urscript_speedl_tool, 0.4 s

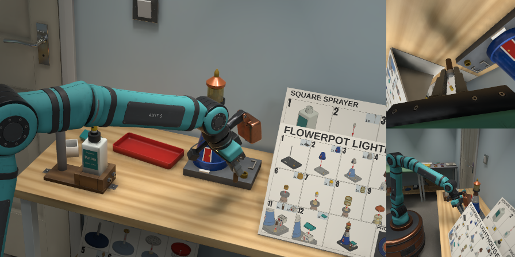R 172 962 1501, 42 87 26, -54 1 84, 17. Camera 1069, 3 49 87, 100 -5 0

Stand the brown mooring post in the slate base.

speedl(in_tool([-0.101, 0.091, 0.091, 0.00, -0.01, 0.03]), a=5)
rq_move(255)
